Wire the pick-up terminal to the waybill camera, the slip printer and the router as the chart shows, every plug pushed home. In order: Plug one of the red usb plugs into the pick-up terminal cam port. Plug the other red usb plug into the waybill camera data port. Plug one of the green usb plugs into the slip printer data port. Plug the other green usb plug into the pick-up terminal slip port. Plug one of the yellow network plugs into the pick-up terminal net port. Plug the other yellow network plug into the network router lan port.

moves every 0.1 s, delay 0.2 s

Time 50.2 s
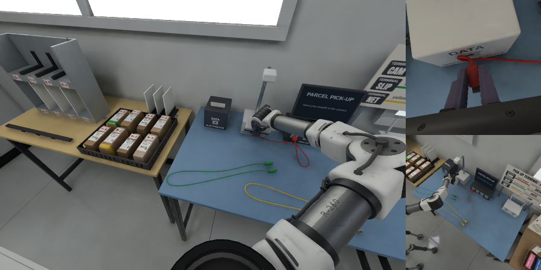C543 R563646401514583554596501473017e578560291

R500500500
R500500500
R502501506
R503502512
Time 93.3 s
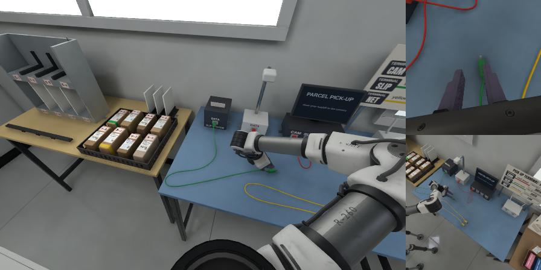C543 R572647352567573512517501401028e581557285

R500500500
hold
R503502501
R511506503499500499500
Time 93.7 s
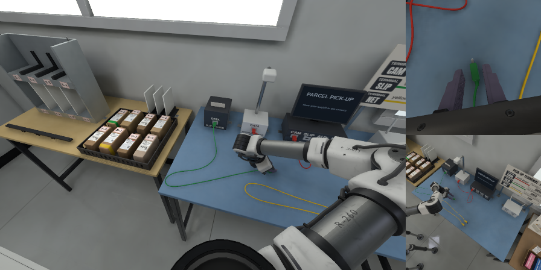C543 R573648351567573511515501401028e581557284

R512510503
R506511501
R501509500
R500504500
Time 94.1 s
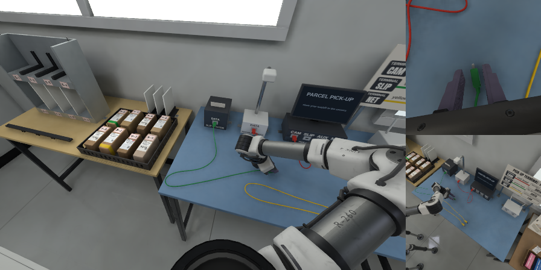C543 R576651352568573510515500401028e582560285

hold
R500500500500500500482
hold
hold
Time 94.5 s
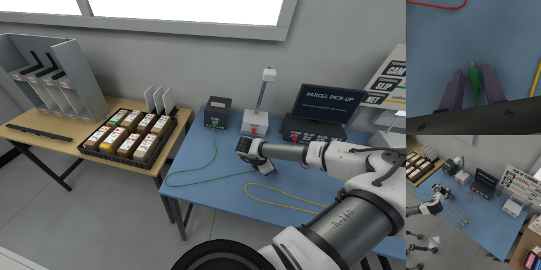C543 R576652352568573510515500401028e582561285

hold
R500500500499500500500
R500499502493500499500
R500499503486500498497
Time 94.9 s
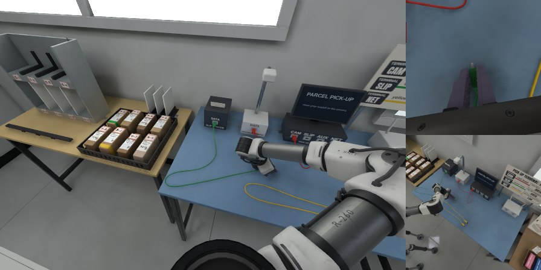C543 R576652352568573510515499401011e582561285

R499499504482500497500
R499500504481500497500
R499500504481500497500
R500501503481500497500
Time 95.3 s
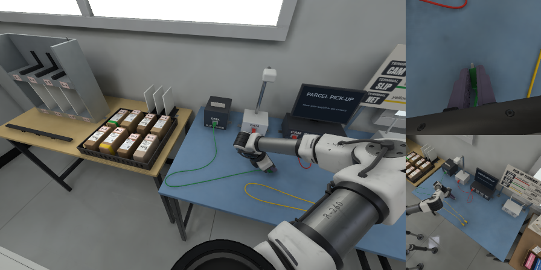C543 R576652353570571495515479403011e576561294

R499502504481500497500
R499503504482500497500
R499503505482500497500
R499504504483500498505
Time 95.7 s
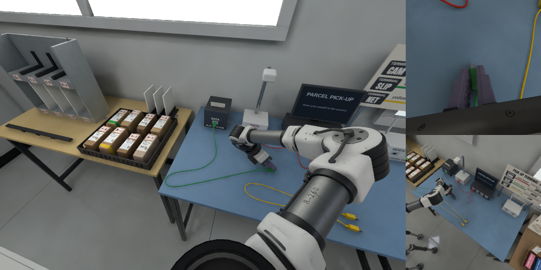C543 R576652354573564476513452413011e569565305

R499504503490500499500
R499503502497499500500
R500503501
hold
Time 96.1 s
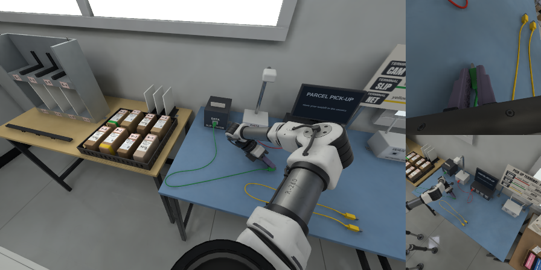C543 R576653356575555463511435425011e564569311

hold
R500502500502500500500
R500502501507500501500
R500502502513500503500
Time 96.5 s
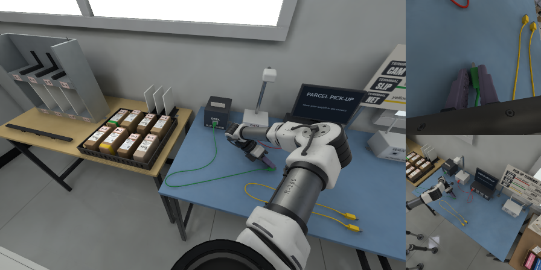C543 R576653356575556464512436424016e564569311

R500501503516500503500
R500501503516500503500
R500501504515500502500
R500502505514500502504
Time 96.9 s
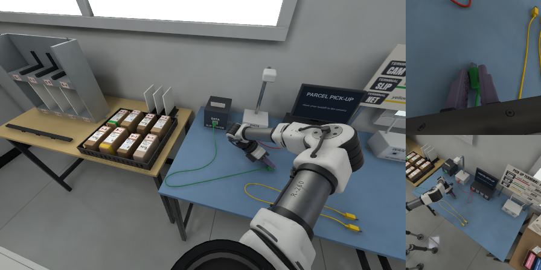C543 R575653356573563474513450415016e569566305

R499503506515500503500
R499503505516500503500
R499501500515499501500
R499499495513499499500
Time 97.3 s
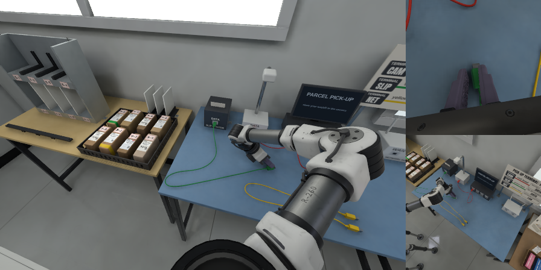C543 R575653359571570491515473405021e573564300

R500501492511499498500
R500504491509500497500
R501505489507500497500
R501506488506500498495
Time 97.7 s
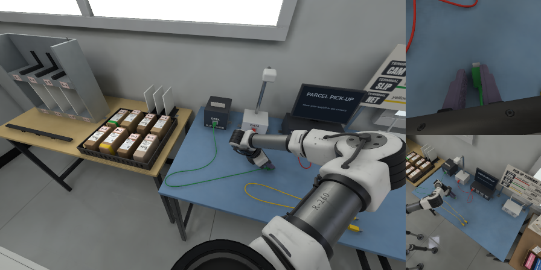C543 R575653357573568502515487402021e576562295

R501502493507500500500
R499500498508500501500
R499504501505500501500
R500508501
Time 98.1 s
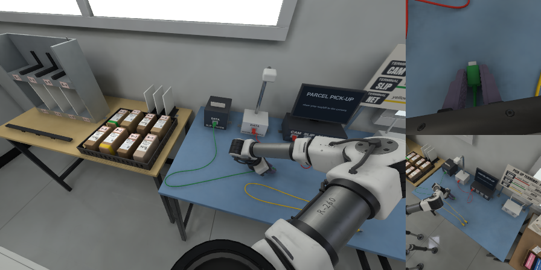C543 R575654353574567509515497401018e578562292

R501507501
hold
hold
R503492502500497502491
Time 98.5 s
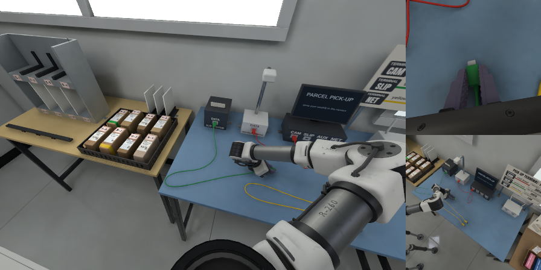C543 R575655354574566511515500401018e579563292

R507478504500494504491
R514468507499490506491e512479467
R518469509498485508500e515483459
R524476511497483509500e513485459
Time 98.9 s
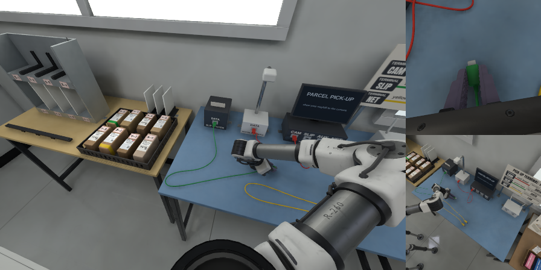C543 R577649354571569515521500402017e581557284

R527483513497482508500e512494462
R529488513497482507500e513506464
R530491513498482506500
R530494513498481504500
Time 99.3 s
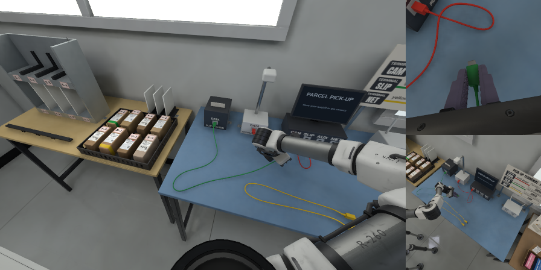C543 R587640359556578527544499410017e587555268

R530496513499481502500
R530498513500481500500
R530500513502481498500
R529501514503481497500
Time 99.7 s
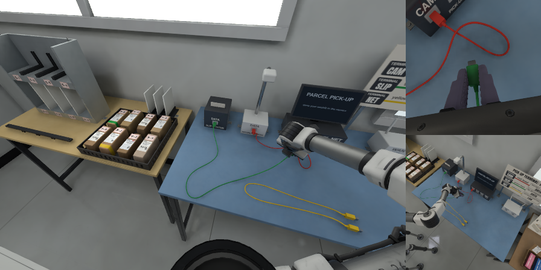C543 R600638365543582539567500425017e589556260

R529502514505481496500
R528503516507482496500
R527504517508483495500
R525507519509483496500
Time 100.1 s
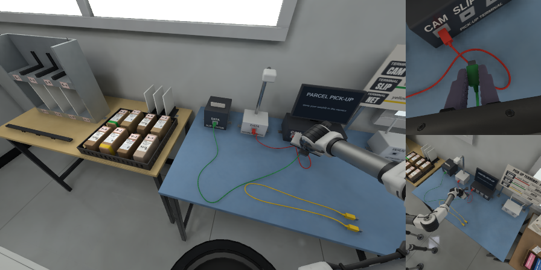C543 R612639371534577553585500447017e591561256

R522510520509484496500
R517512520508487496500
R512512518507491497500
R506508511504495499500e500512508
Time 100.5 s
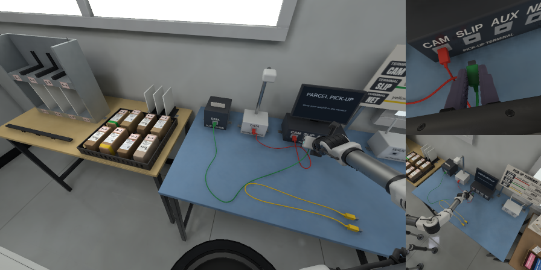C543 R622642379523568569595500468017e592569257

R502503504
hold
R499500500
R500501501
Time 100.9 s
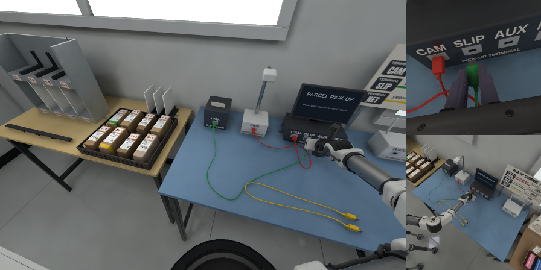C543 R625644383520564574597500474017e592572259

R503504507
R505505513500501500500
R505504513
R504501509
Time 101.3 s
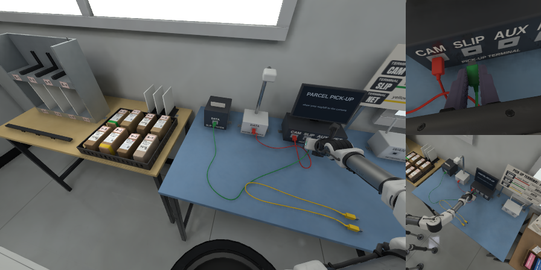C543 R626645385520565574597500474017e592574262

R502500507
R502500507
R502499508
R503500509
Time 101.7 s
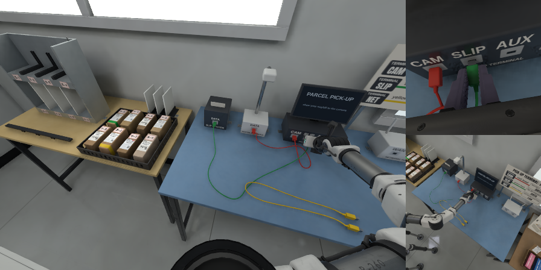C543 R627646389520565574596500473017e591576265

R503500510
R503500511
hold
hold
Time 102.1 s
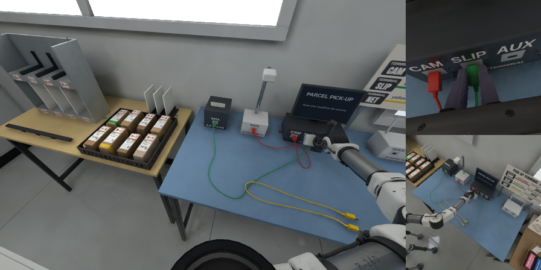C543 R628646391520565573596500473017e591578267

R500500503
R499500499
R499500498
hold
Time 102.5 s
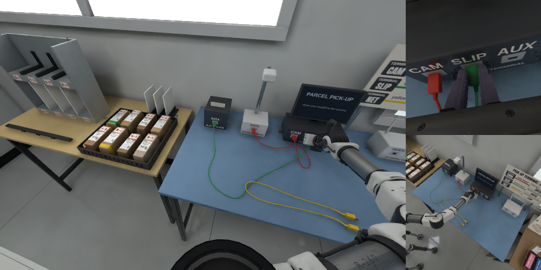C543 R628646391520565573596500473017e591577267

hold
R499500499500500500511
hold
hold
hold
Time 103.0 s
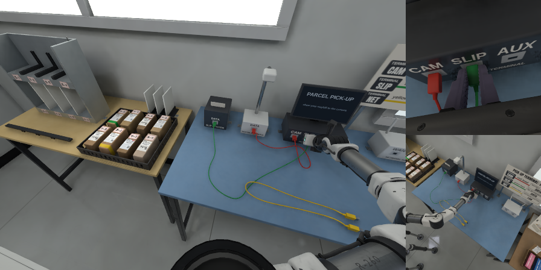C543 R628646390521564574596500473017e591577266

hold
hold
R499495496
R497486489499502500500
R496481480498506501500e501472483
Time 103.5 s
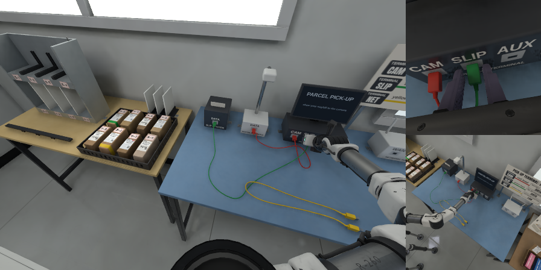C543 R627646390521564574596500473028e591576265

R496480472497512502500e502477477
R497484468496517502500e502484475
R499488467496519502500e501486478
R500492467496519502500
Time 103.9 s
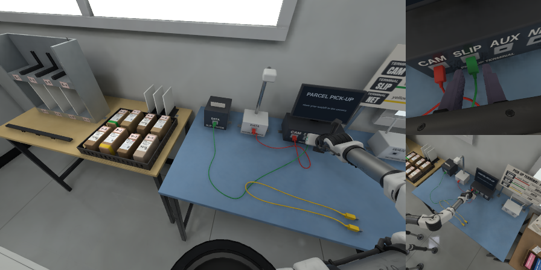C543 R626638381529567569592500462028e592566257

R501496466496519503500
R501498467496519503500
R501500468497519503500
R501501468497519503500
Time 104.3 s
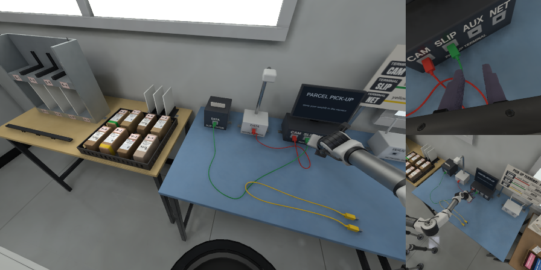C543 R626635366544572555578500438028e592563249

R502502468497519502500e499494493
R502503468498519502500e498492494
R501503469499519502500
R501502469499519502500
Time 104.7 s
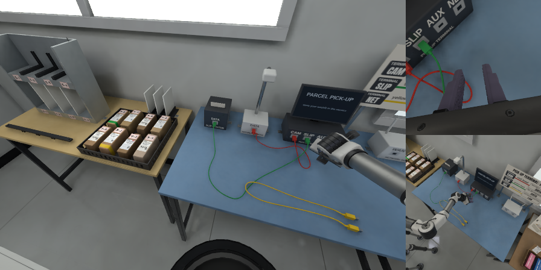C543 R627635351555575536555500417028e591560245

R501502469499519501500
R501503468499519501500
R501503468499519500500
R501503467500520500500
